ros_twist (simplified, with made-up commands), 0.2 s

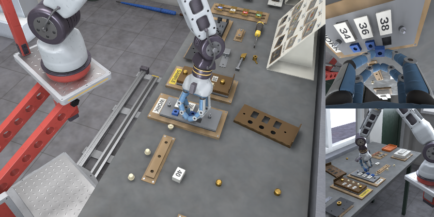R 445 -435 66, -30 -7 -95, 24 -97 0, 16, tips 18 -15 147, 18 17 147, -18 7 143, -18 -5 143. Base. Camera -115 -864 830, 49 49 -72, 71 -70 1

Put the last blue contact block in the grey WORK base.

twist: {linear: {x: 0.060, y: -0.050, z: -0.030}, angular: {x: -0.01, y: 0.00, z: 0.56}}
gripper: {position: 0.002}
thumb: {thumb_x: 0.000, thumb_y: 0.000, thumb_z: 0.000}
index: {index_x: 0.000, index_y: 0.000, index_z: 0.000}
middle: {middle_x: 0.000, middle_y: 0.000, middle_z: 0.000}
ring: {ring_x: 0.000, ring_y: 0.000, ring_z: 0.000}
cmd_vel: {linear: {x: 0.000, y: 0.000}, angular: {z: 0.00}}
